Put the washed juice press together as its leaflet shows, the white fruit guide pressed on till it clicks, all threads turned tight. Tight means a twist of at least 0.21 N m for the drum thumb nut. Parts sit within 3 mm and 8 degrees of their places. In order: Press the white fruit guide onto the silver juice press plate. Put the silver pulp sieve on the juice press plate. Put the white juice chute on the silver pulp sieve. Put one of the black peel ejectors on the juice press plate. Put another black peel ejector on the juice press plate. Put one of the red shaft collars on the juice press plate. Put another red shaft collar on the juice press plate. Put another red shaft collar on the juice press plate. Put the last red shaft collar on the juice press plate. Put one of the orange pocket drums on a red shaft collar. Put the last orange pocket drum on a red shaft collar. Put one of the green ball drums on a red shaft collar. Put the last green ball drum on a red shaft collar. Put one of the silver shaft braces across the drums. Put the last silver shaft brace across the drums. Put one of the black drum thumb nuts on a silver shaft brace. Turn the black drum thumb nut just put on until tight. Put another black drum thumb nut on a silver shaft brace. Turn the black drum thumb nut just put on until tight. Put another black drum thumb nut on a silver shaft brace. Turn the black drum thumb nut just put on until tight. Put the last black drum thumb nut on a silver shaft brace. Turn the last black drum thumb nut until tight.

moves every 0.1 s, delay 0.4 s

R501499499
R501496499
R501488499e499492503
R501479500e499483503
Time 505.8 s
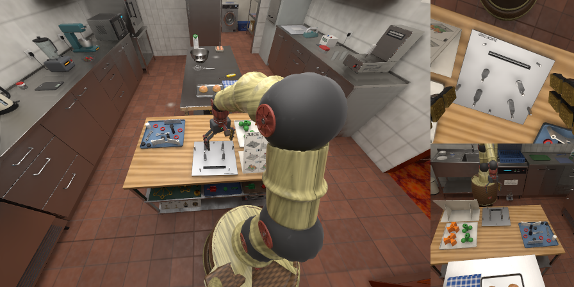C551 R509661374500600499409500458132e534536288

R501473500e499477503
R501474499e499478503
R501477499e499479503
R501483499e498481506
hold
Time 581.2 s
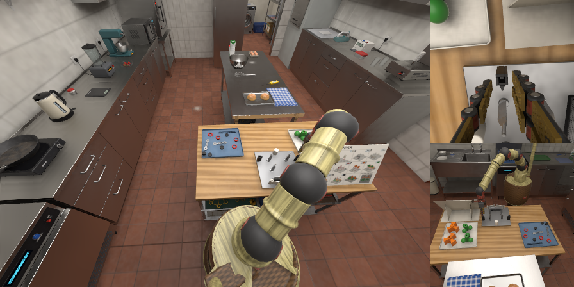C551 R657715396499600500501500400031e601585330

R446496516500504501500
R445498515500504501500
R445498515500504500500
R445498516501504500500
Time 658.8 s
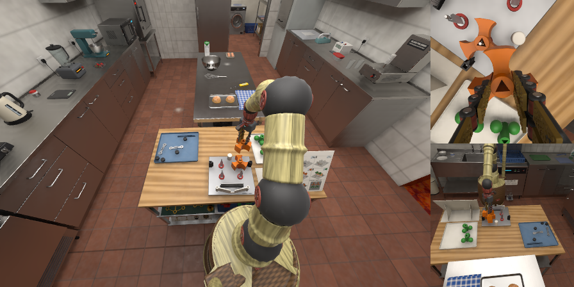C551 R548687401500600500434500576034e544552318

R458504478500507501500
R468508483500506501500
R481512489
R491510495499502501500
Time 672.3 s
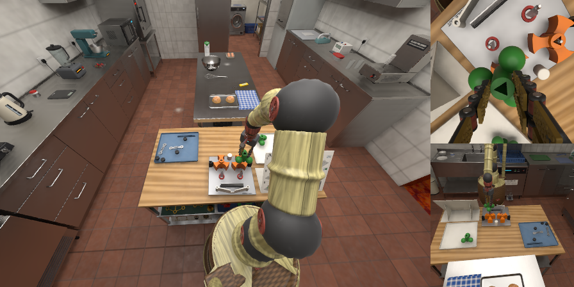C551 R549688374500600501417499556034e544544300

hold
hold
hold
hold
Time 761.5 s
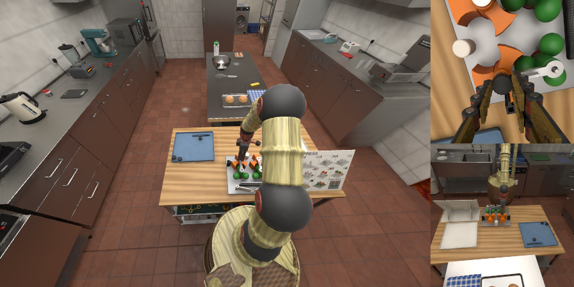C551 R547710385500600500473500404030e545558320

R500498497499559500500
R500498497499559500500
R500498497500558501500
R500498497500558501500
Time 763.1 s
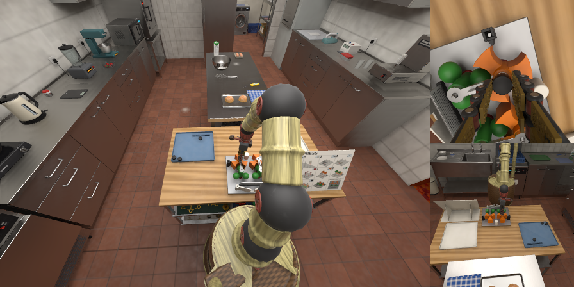C551 R547710386500600499535501594030e544558321

R500501498499526500500
hold
hold
R500501498500501500513
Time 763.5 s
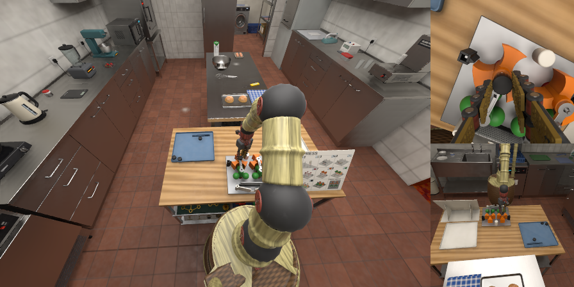C551 R547710386500600500592500539030e544558321

hold
hold
hold
hold
hold
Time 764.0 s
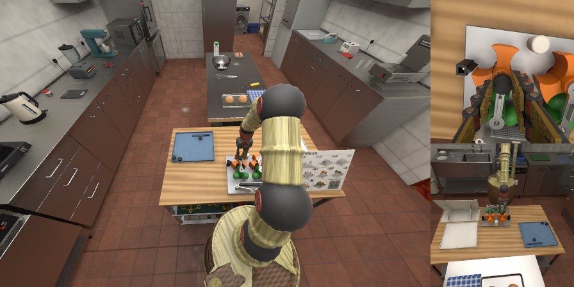C551 R547710386500600499598500518029e544558321

R500498499501497500500
R500498499501481500500
R500498499500463500500
R500497499500452500500
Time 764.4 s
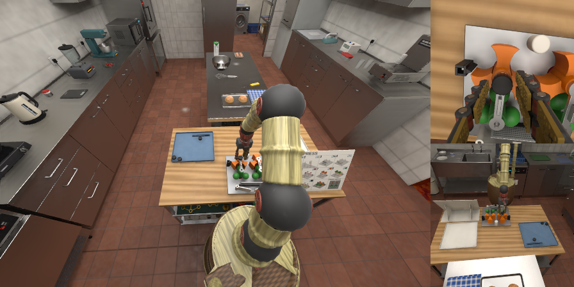C551 R547710385500600499599500517042e544558321

R499497499500450500500
R499498498500450500500
R499498498500450500500
R500498499500450500500
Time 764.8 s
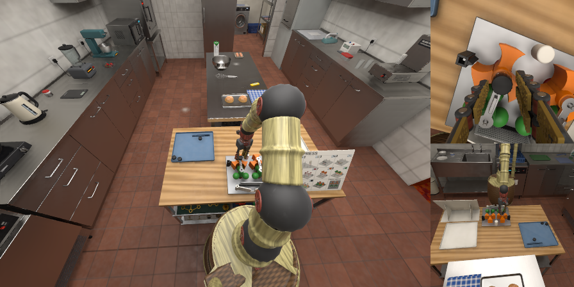C551 R547710385500600499588501548042e544558321

R500498499500450500500
R500498499500450500500
R500496499500453500500
R498485500500468500500
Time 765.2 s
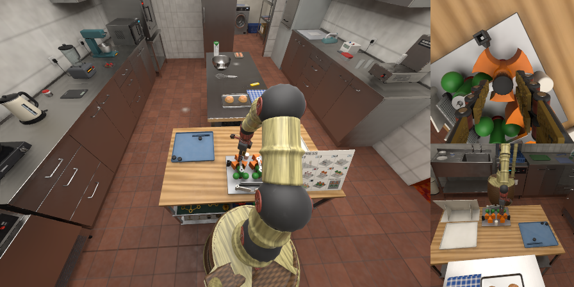C551 R547710385500600499536501593042e544558321

R495473503500484500500
R484470512501490500500
R473476522500486500500
R464486529500482500500
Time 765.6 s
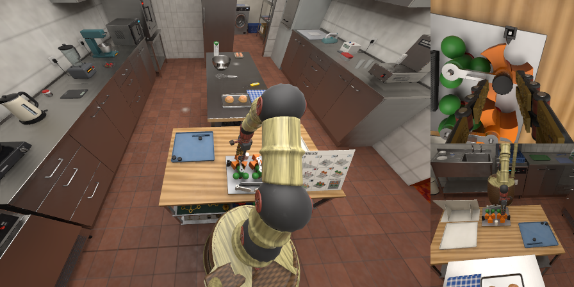C551 R547709385500600499471501596042e544558321

R462494532500480500500
R462498532500480501500
R463498532500480501500
R463498531501480501500
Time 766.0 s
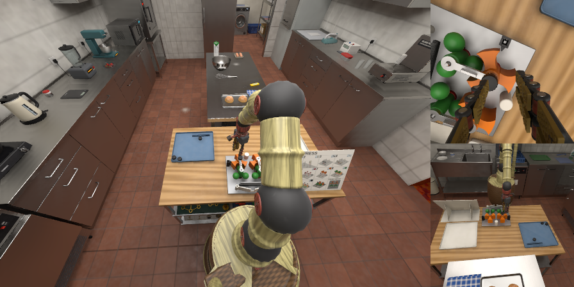C551 R540699392500600499453501588042e541554319

R463499531501480500500
R462498531501480500500
R462498532501479501500
R462499532501479501500
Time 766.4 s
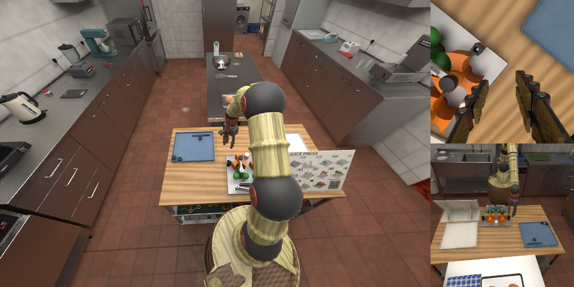C551 R525699405500600499430501572042e535559326

R463499532501480501500
R463499532501480500500
R463499532501480500500
R462499532501479501500
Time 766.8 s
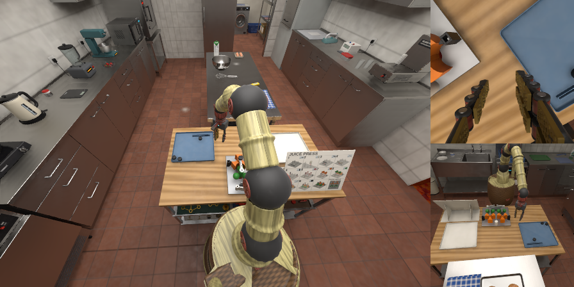C551 R510699418500600499413501549042e528566334

R463499531501480501500
R463499531501480501500
R464501531501480500500
R466505530501481500500
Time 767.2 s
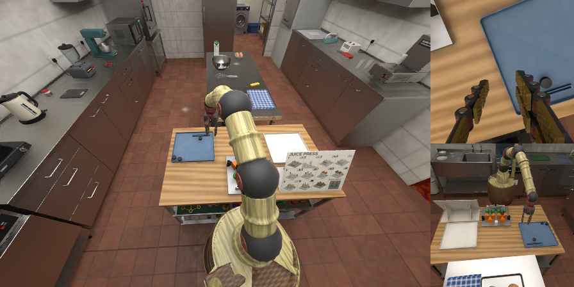C552 R495699431501600499403501523042e520575342

R469510527501483501500
R477520520501487501500
R485529512501491501500
R494536504
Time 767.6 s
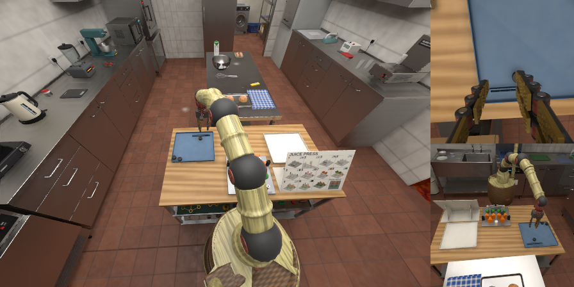C552 R480700444501600499400501494042e512587351

R500537501
R502537499
R502536498
R501529499
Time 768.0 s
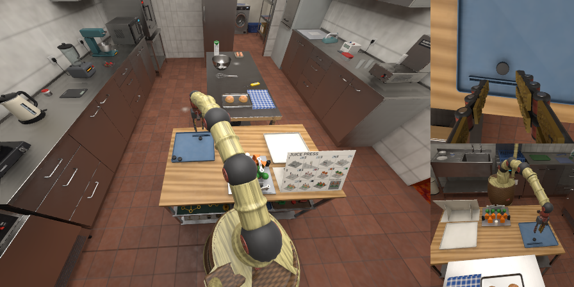C552 R471710451500600499403500477042e507603357

R501522499
R501510499
hold
hold
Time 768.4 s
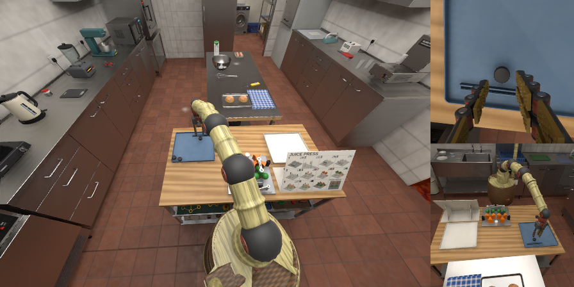C552 R471725452500600499403500478042e506613360

hold
hold
R501499499
R502499499
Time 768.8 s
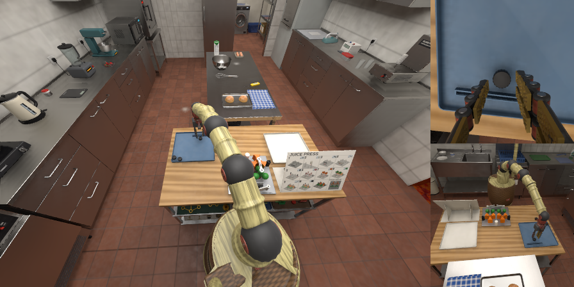C552 R471729452500600500403500478042e505616361

hold
hold
hold
hold
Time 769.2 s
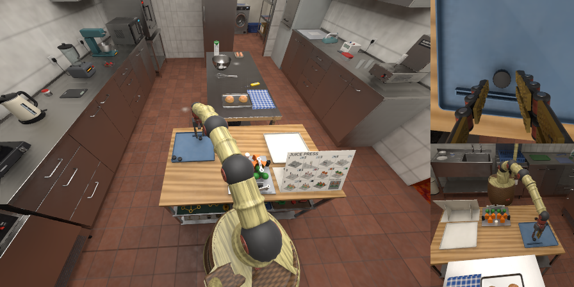C552 R471729452500600500403500478042e505616361

R500507499
R500515499
R500521499
R500517500
R501509499
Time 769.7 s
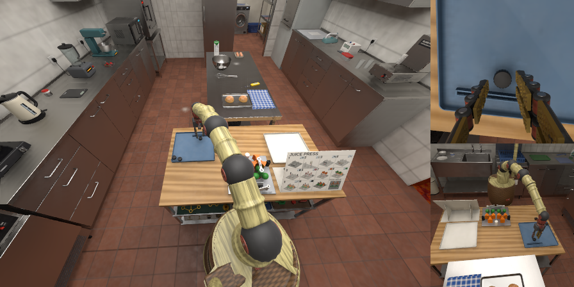C552 R472730452500600500403500478042e505616361

hold
hold
hold
hold
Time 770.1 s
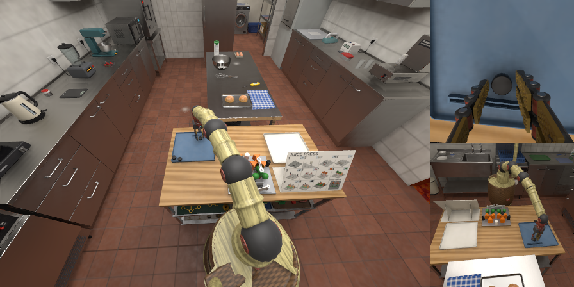C552 R471738452500600500403500478042e505622362

R501499499500500500460
R501498499500500500460
R501498498500500500460
hold
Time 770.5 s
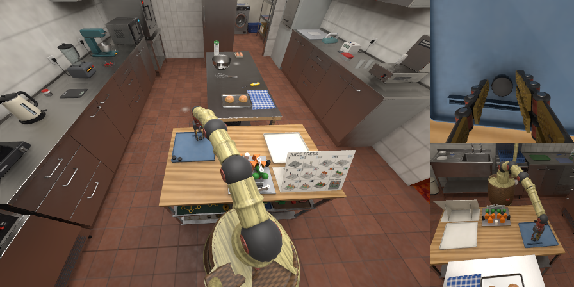C552 R471738452500600500403500478042e505622362

R501498498500500500463
hold
hold
hold
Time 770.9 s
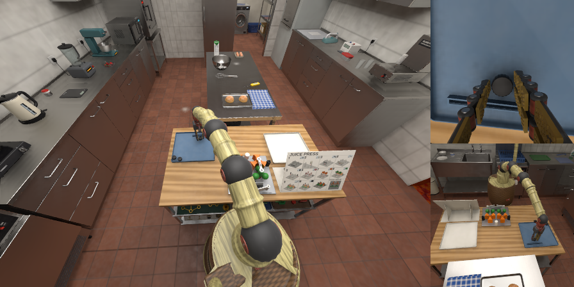C552 R472738452500600500403500478034e505622362

R501491499
R501480499
R501469499
R501464498
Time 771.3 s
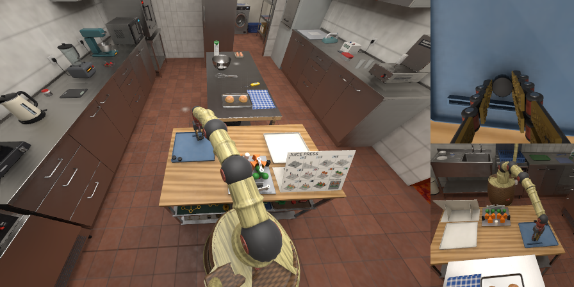C552 R472738452500600500403500478030e505622362

R501463498
R501464498
R501464499
R501464499
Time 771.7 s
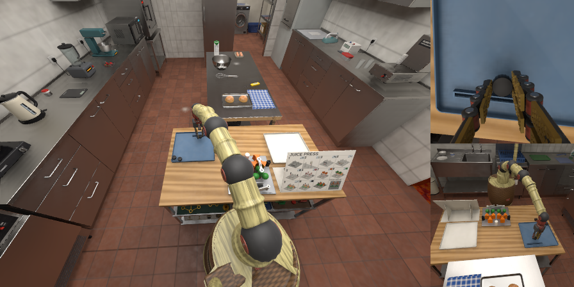C552 R472730452500600500403500478030e505618361

R502463498500499500500
R503464496
R511467492500496500500
R523473484500491500500
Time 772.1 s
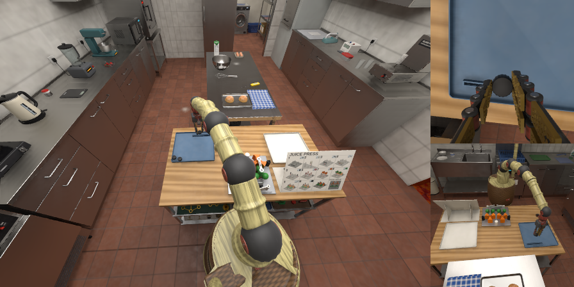C552 R471716452500600500403500478030e506609359

R535481477500486500500
R543487472499483500500
R547493469499481499500
R549497469499480499500
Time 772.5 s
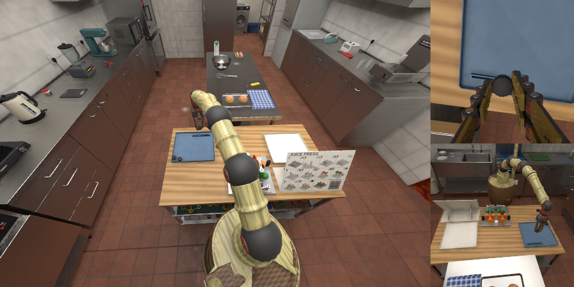C552 R474703450500600500404500474030e508599356

R549498468499480499500
R549498467499479499500
R550498467500479499500
R550498467500479499500
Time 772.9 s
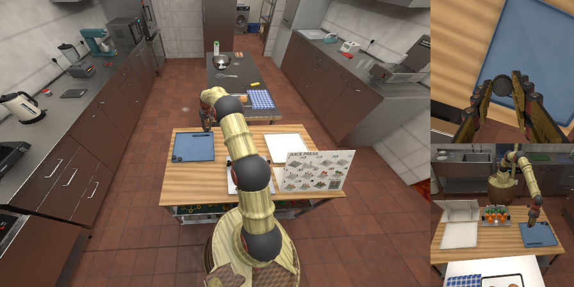C552 R490699439499600501413500451030e516583349

R550498467499480500500
R549498467499480499500
R550499467499480499500
R549498467499479499500
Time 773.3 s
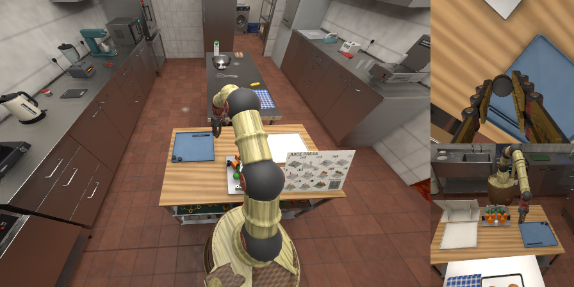C552 R510699427500600501430500428030e526572341

R549498467499479499500
R549497467500479499500
R550498467500479499500
R550498467500480499500
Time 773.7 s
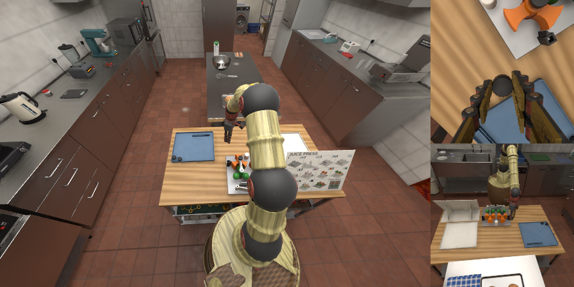C551 R530699414499600500453500412030e535564333

R549499467499480499500
R547500468499480499500
R544502470499481499500
R540507472500483499500
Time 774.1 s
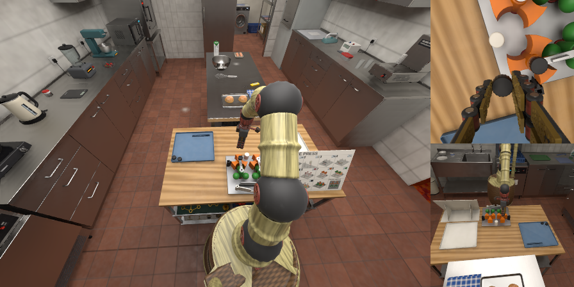C551 R550699402499600500481500402030e544558325

R531511478500487499500
R520513487500492499500
R509510493499496499500
R502505497
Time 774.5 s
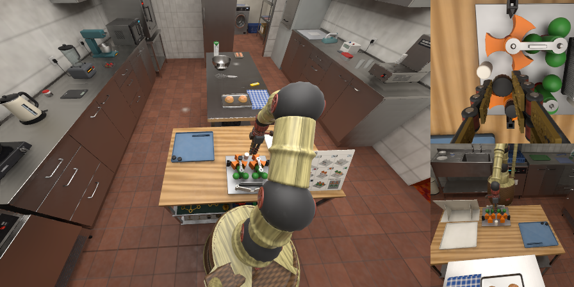C551 R568700390499600499508499400030e552555319

hold
hold
R500498498
hold
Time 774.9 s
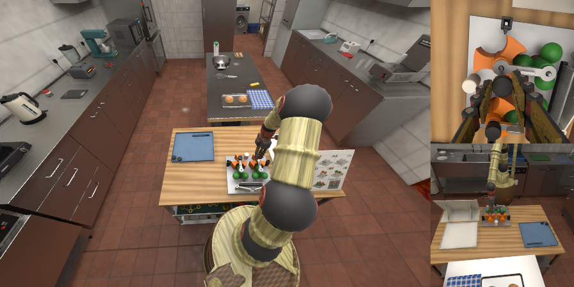C551 R575705385499600499518499402030e556557318

hold
hold
R498498499
hold
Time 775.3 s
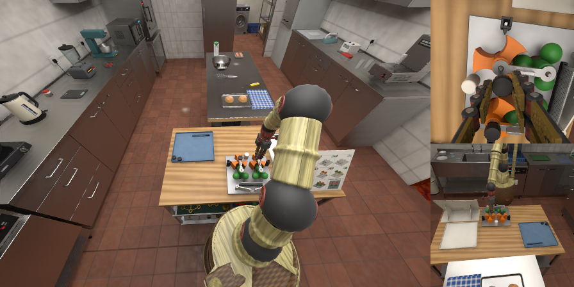C551 R575705385500600499518499402030e557557318

R499498499
hold
hold
R505500500
R510503501
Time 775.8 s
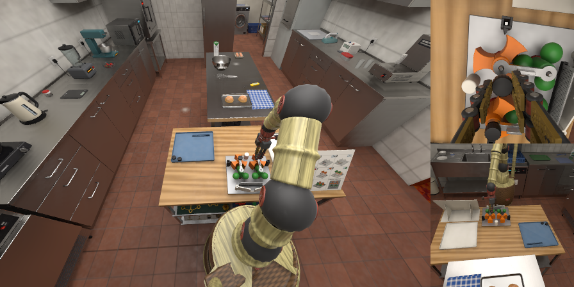C551 R575705385500600499518499402030e557557318

R512505501
R510505501
R506504501
R502504499
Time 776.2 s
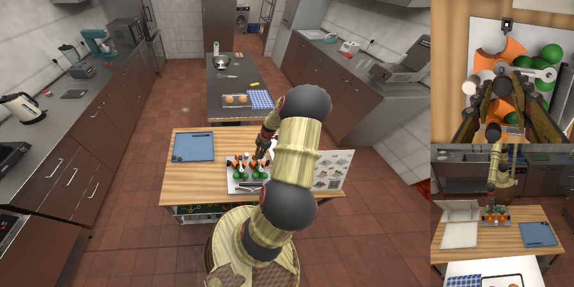C551 R576706385500600499518499402030e557557319

R500504498
R499504498
hold
hold
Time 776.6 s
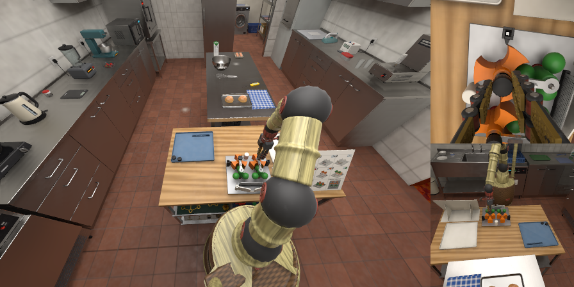C551 R580708386499600499518499402030e559559321

R499500498500507500500
R499500498501517499500
R499500498501534499500
R499500498500548500500
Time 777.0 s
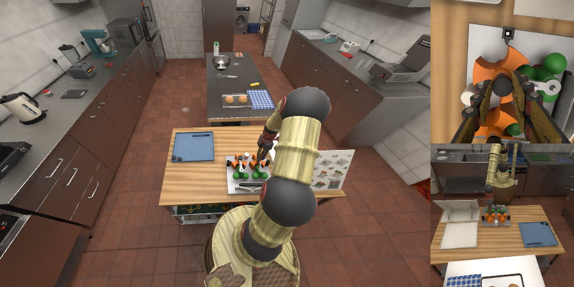C551 R580710386500600499518499402030e560560322

R499500498500556501500
R499500498501558500500
R499500498500559500500
R499500499500559500500
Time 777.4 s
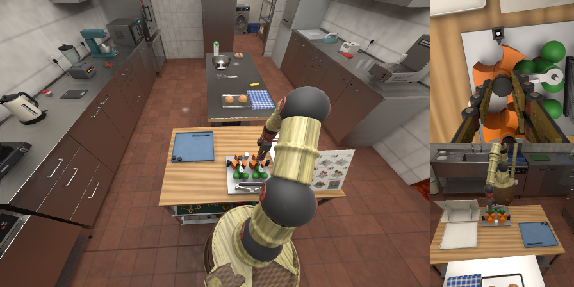C551 R580710386501600499487499401030e559560322

R499500499500559500500
R499500499501559500500
R499500499501559500500
R499500499501559500500
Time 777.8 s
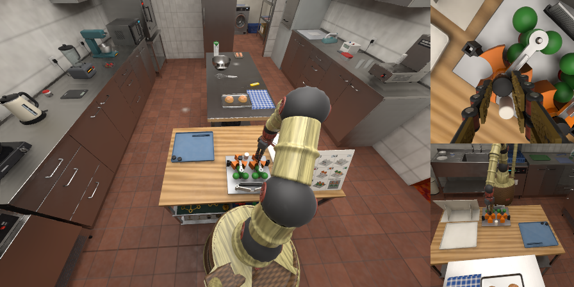C551 R580710386500600499420500440030e559560322

R500500499500559500500
R500500499501559500500
R500500499501559500500
R500500499501559500500
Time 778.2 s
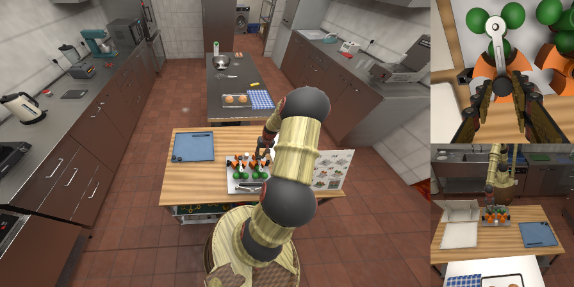C551 R580710386500600499401500517030e559560322

R500500499501558500500
R500500499501558500500
R500500499501559500500
R500499499501559500500
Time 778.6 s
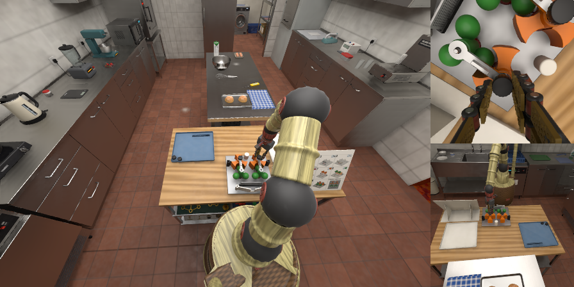C551 R580710386500600499444501583030e560560322

R501499499501559500500
R501499498501559500500
R501499498500559499500
R500499498500559499500
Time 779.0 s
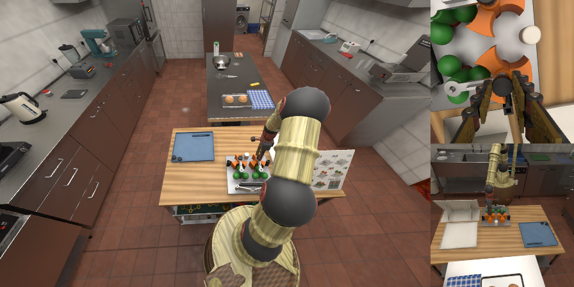C551 R580710386500600499521501598030e560560322

R500499498500559499500
R500499498500555499500
R500499498500536499500
hold
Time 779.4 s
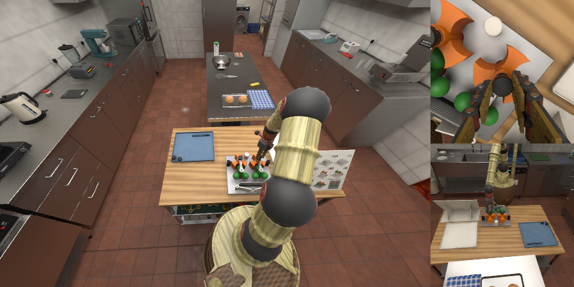C551 R580710386499600499585501552030e560560321

hold
hold
R500499498500500500510
R500499498500500500507
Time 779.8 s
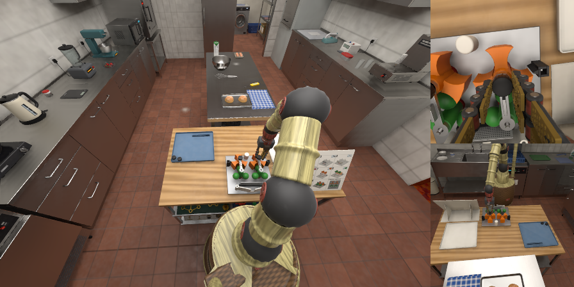C551 R579710386499600499600501493030e560560321

hold
hold
hold
hold
hold
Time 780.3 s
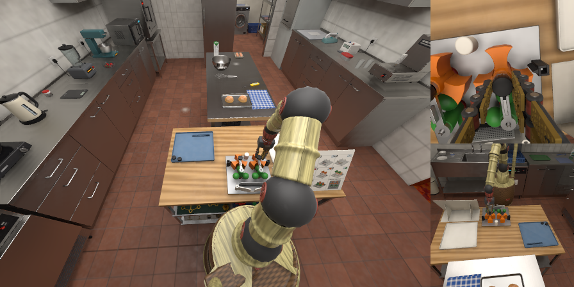C551 R580710386499600499600501492030e560560321

hold
R499498499500488499500
R500498498500466500500
R500498498500449500500
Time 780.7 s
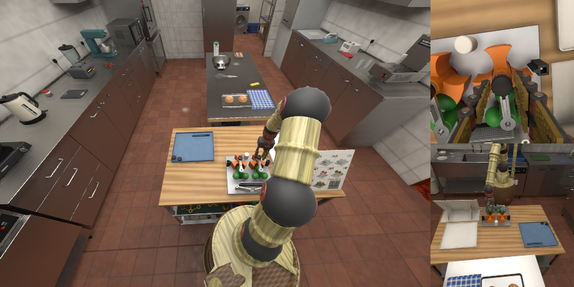C551 R579710386499600499600501492037e560560322

R500498498500442500500
R499498499500441500500
R499498499500441500500
R499498499500441500500
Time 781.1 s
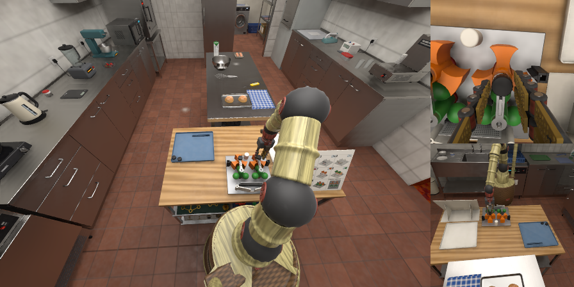C551 R580710386500600499598501521037e560560322

R500498499500441500500
R500498498500441500500
R500499498500441500500
R499499498500441500500
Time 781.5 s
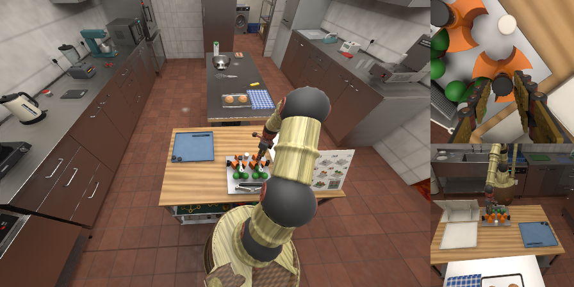C551 R579710386500600499551501586037e559560322

R499498499500441500500
R500498499500441500500
R500498499500441500500
R500498499500442500500
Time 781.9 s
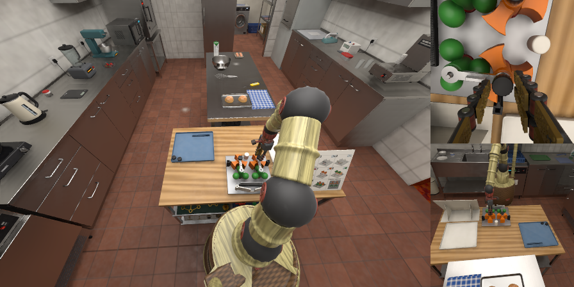C551 R580710386500600499472501596037e559560321

R500498499500442500500
R500498499500441500500
R499499498500441500500
R499498499500441500500
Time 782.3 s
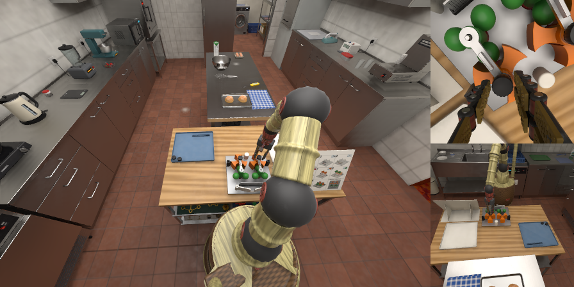C551 R580710386500600499411500545037e560560321

R499498498500441500500
R500498499500441500500
R500499498500441500500
R500498499500441500500
